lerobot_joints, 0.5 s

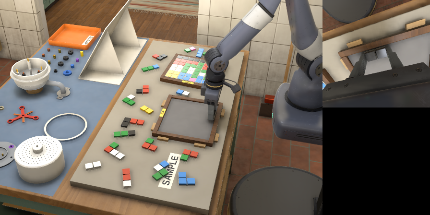R joints -27 34 104 0 43 27, 399 173 63, -1 0 -100, 1 100 0, 51. Torso joints 501. Base. Camera 261 1429 1035, 20 -77 -61, -97 -26 0
{"j1.pos": -26.9, "j2.pos": 33.8, "j3.pos": 104.0, "j4.pos": 0.2, "j5.pos": 42.5, "j6.pos": 27.4, "grip.pos": 47, "t1.pos": 501.5, "forward.pos": 0.0, "left.pos": 0.0, "turn_left.pos": 0.0}

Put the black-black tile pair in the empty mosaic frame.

{"j1.pos": -26.9, "j2.pos": 35.1, "j3.pos": 104.1, "j4.pos": 0.2, "j5.pos": 41.0, "j6.pos": 27.4, "grip.pos": 43, "t1.pos": 501.5, "forward.pos": -0.2, "left.pos": 0.0, "turn_left.pos": 0.0}
